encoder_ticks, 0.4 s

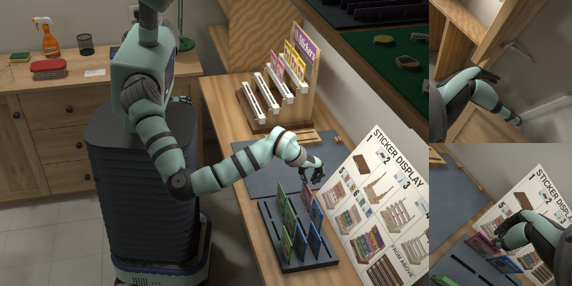R joints 39 57 -11 95 85 -85 31, 575 -343 982, 7 2 -100, 96 28 7, 10, tips 12 28 105, 17 50 106, 4 51 106. L joints -45 51 -48 112 -57 -99 169, 67 378 728, 47 33 -82, -67 -48 -57, 81, tips 13 10 103, 18 -89 104, 3 -90 105. Torso joints 252. Base. Camera 386 -1281 1844, -8 78 -62, 100 10 -1
2494,2702,1920,3126,3012,1077,2403,10,12,28,105,17,50,106,4,51,106,1535,2629,1496,3318,1403,918,3969,81,13,10,103,18,-89,104,3,-90,105,252,0,0,2048

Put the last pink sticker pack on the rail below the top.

2493,2702,1921,3124,3012,1078,2401,10,13,28,105,17,50,106,4,51,106,1535,2628,1496,3318,1403,918,3968,81,13,10,103,18,-89,104,3,-90,105,252,0,0,2048
